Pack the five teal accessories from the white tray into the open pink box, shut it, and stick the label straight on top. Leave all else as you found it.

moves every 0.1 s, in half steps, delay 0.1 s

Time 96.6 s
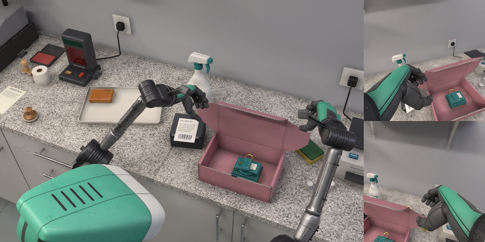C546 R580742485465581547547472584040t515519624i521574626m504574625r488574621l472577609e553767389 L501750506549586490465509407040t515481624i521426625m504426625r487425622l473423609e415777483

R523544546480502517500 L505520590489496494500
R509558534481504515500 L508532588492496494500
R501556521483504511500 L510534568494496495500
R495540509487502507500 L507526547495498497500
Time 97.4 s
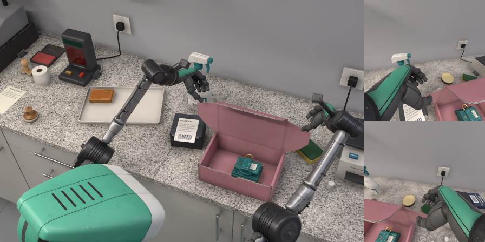C546 R585756495451582530551500586040t515519624i521574626m504574625r488574621l472577609e546751401 L504757532554582481467500406040t515481624i521426625m504426625r487425622l473423609e416775483

hold
hold
hold
R495512502t500505500i500494499m500495500r500495500l500495500 L504512497t500494500i500505500m500505500r500505500l500504500
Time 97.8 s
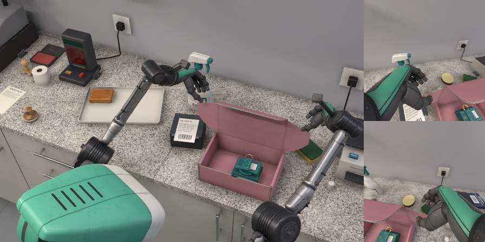C546 R585757495451582530551500586040t515519624i521574626m504574625r488574621l472577609e546750401 L504757532554582482467500405040t515481624i521426625m504426625r487425622l473423609e416775483

R489526503503500499500 L508526493503500499500
R488534505i500494500l500495500 L511532492t500494500i500505500m500505500r500505500l500504500
R490530506t500504500i500496500m500495500r500496500l500495500 L511530492t500495500i500505500m500505500r500505500l500505500
R488526505502498501500i500496500r500496500l500495500 L508526493501498498500t500496500i500505500m500505500r500505500e490516497
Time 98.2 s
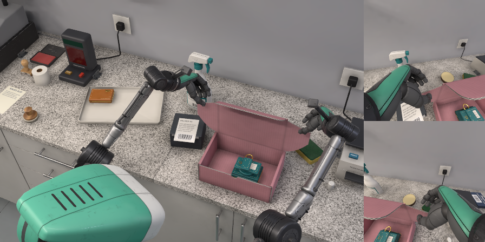C546 R583762496451582530551498586030t515524624i521568625m504569625r488570621l473571609e547758400 L506762530555582483467502405029t515475624i521431625m504431625r487430622l473428609e415778482

R489522503503498499500t500503500i500495500m500495500r500496500l500495500 L508524493t500496500i500505500m500505500r500505500l500505500
R492518503t500503500m500495500r500496500l500495500 L505518494503498499500t500496500i500506500m500505500r500505500l500505500
R495516502t500504500i500496500m500495500r500496500l500495500 L505516494t500496500i500506500m500505500r500505500l500505500
R495512502t500504500i500495500m500495500r500496500l500495500 L505510496t500496500i500506500m500506500r500505500l500506500
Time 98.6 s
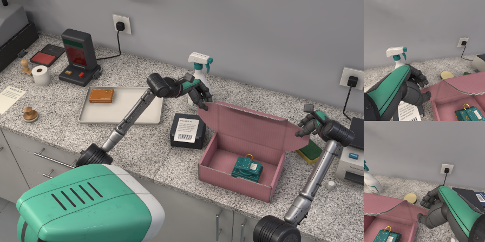C546 R581767497451582531550497586020t515527624i521563625m504563625r488564621l473565609e547763399 L507767529555582484469503405017t515470624i521438626m504438626r487437622l473434609e414782481

R496510500t500504500i500495500m500495500r500496500l500495500 L504508497t500495500i500506500m500506500r500505500l500506500
R497506501501502498500t500504500i500495500m500495500r500496500l500495500 L502506496500498500500t500495500i500506500m500506500r500505500l500506500
R498504499500504500500t500504500i500495500m500495500r500496500l500495500 L500506496500496500500t500495500i500506500m500506500r500505500l500506500
R497502496499510502500t500504500i500495500m500495500r500496500l500495500 L498502495498490499500t500495500i500505500m500506500r500505500l500506500
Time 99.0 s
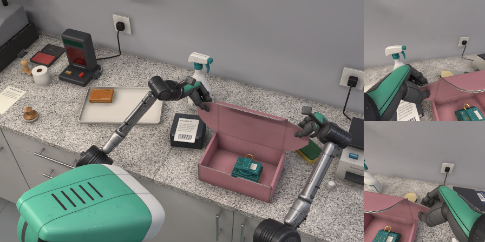C546 R580769498452582532551497586009t515532624i521557625m504557625r488559621l473559609e548766399 L508769529556582485470503405004t515464625i521445626m504445626r487443622l473441610e414783481

R497500494498516504500t500504500i500495500m500495500r500496500l500495500 L498500495496482500500t500495500m500500499r500505500l500505500
R494500490495524506500t500504500i500496500m501500500r500496500 L498500490493476501500t500494498i499504498m500502498r500508500l500507500
R492500489492532507500t499504500m500501500r500495500 L498500487488470501500t501485494i499507496m500504497r501503499l500502499
R492500489491534509500t500504499i499497499m500497499r500493500 L498500486487466500500t503477490i499510495m500506497r501505498l501503499
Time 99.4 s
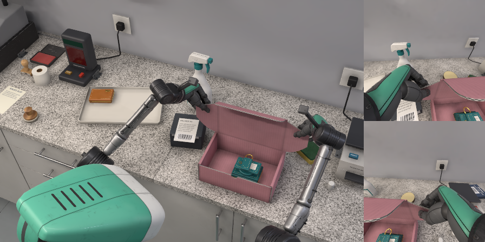C546 R579769496454581536563501578002t515536624i522552626m504554626r488555622l472554609e549770396 L507769527557581490483499401000t515464625i521450625m504448625r487448623l472448610e414784480

R490500488493534510500t501512496i499493497m500494498r500498499 L498500486488464498500t503475489r501505498
R489500490494534511500t503521491i499490495m501493497r500495498l501498499 L498498486488464498500m501505498r501504498l501501500
R488500489494536512500t503523490i499490495r501495498e504510488 L499498484488464498500i499510496r501505498l501501500
R488500489494536512500i499490496m500493497r501496498 L501500485487464495500
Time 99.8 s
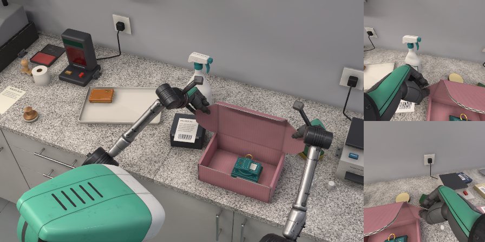C546 R578769494459580544580509559000t515537624i521549625m504552625r487554622l472553609e549775393 L507769525560580497509490401000t515462624i521450625m504448625r487448622l472448610e418784479

R488500489494534515500r501495498 L501500485486464493500r501504498
R487502491496534516500 L502500483486464493500e516490499
R486500493496534516500t503523491r500497498 L504500484488464494500e509482505
R483500493499534515500 L504500484489466492500e510482503
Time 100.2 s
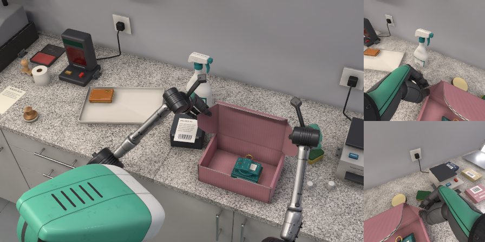C546 R575769492463578551591520536000t515536624i522549625m503551625r487553622l472552609e549777392 L507769522563578506534480408000t515463624i521450625m505449625r488448622l473448610e423783478

R482502495499536515500l500501500 L507500483488466489500e518490496
R479502493501534516500 L510500480489466487500e526498489
R473502495502534517500 L515502476490466486500t503477490i499509496r500503499l500502499e531502484
R463502501504534518500i498491496r501499500 L526502473490466484500
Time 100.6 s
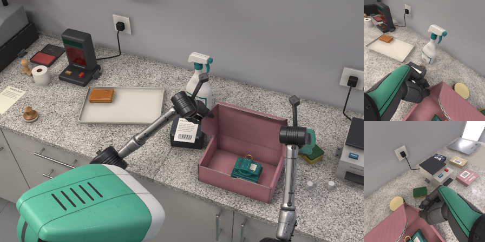C546 R572769491469574560595530512000t515536624i522549625m503552625r487553621l472553609e548779393 L509769519565574517554470421000t515463624i521450625m505448625r488448622l473449610e426780477

R456504506505530516500 L534504470492470485500
R459512497514516512500 L526512464502484483500
R465524482524502506500 L512520459511498479500
R471534469530492500500t502523491i500485494m502490496r500499500 L500532453520510479500
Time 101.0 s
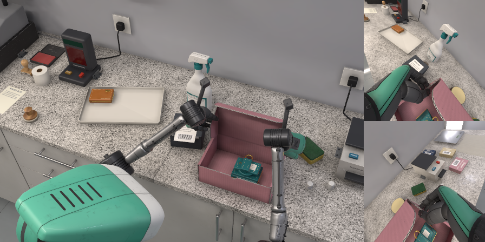C546 R566770490477567571593536496003t516536624i520554626m503555626r488552621l472553609e546783394 L511770514568567530565464433003t517463624i521445626m505444626r487449622l473451609e432782474

R474542464531486496500 L495538453526514480500i499516494r501503499
R477548466533484493500 L492546455530516482500
R478552468534484491500e488570397 L492552460530518482500e422564489
R481554472531484492500 L493554465529518483500e419556487
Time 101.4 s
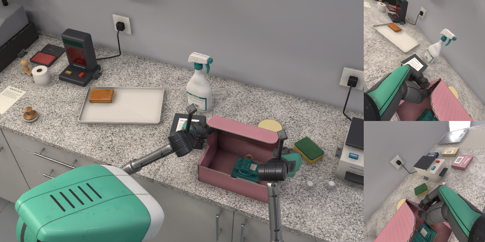C546 R563776481478550584596528508003t517536625i524553626m504555627r488552621l472553609e545799377 L507776505577550539558471423004t517464624i524445627m505444627r488449622l473451609e421796472

R484554478529484492500 L495554470526516484500e424546485
R490546486523486494500 L500546478520514488500i496514494r500504498
R493536492516488495500 L504536484513512493500
R496522500 L506524492505510498500
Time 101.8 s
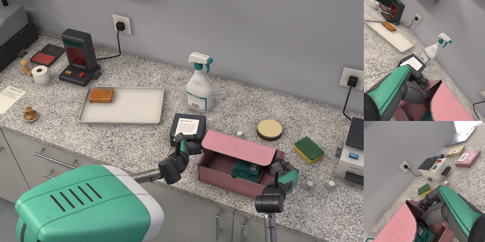C546 R561784476477534591597517518005t516534625i525553626m504555627r488551621l472553609e541810358 L504783500584534543551482416005t516466625i522447626m505444626r487448622l473451609e406805470

hold
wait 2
Rt501514496i497492497m500494497 Lt503478493i499510496m500508497r501502499
Rt501500500i500499500m500499500 Lt503482494i499508497m500507497l500499500
R499508506t500499500i500501500m500501500r500501500l500501500 L507510499t502484496i499507498m500506498
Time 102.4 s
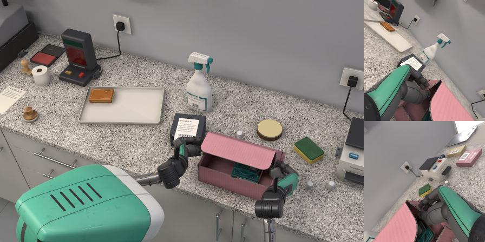C546 R561785475477532592597516519006t516533625i524553626m504555627r488551621l472553609e539812355 L504785500584532544550483415006t515466625i521446626m505444626r487449622l473451609e404806469

Rt500499500i501501500m500502500r500502500l500502500 Lt503486496i499506498r500501500
Rt500499499i501504500m500503500r500503500l500503500 Lt503487497m500505498l500499501
Rt500499499i500502499m500504500r500504500l500504500 Lt503488497i500505498
Rt500494499i500512500m500509499r500509500l500508500
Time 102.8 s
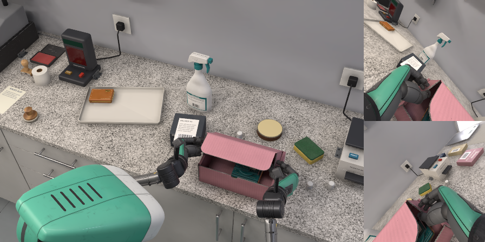C546 R561785475475533591596517521011t516530625i525556627m504557627r488553621l472555609e540811355 L504785499585532543549483415007t515467625i521446626m504444627r488449622l473449609e403806469

Rt499490499i498515498m500512498r500514501l500513501 Lt502489497
Rt499486500i496522498m500515499r500518501l499517501 Ll500501500
Rt499485500i497518499m500516500r500519501l500518501 Li499504499
Rt500486500i498513500m500515500l500518500 Lt501489497
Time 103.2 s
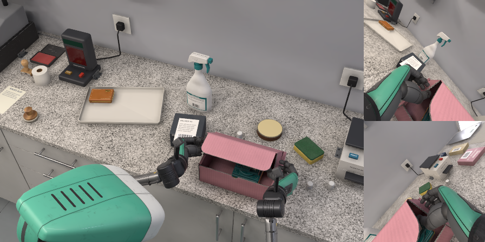C546 R560786476474533591596517521035t515521624i523572625m504570625r488568622l472568610e540811355 L505785500585532542549483414008t516468625i522446626m504444627r488449622l473449610e403806469

Rt500493500r499511500l501512499
Rt500498500
Lt501490498
Lm500504499
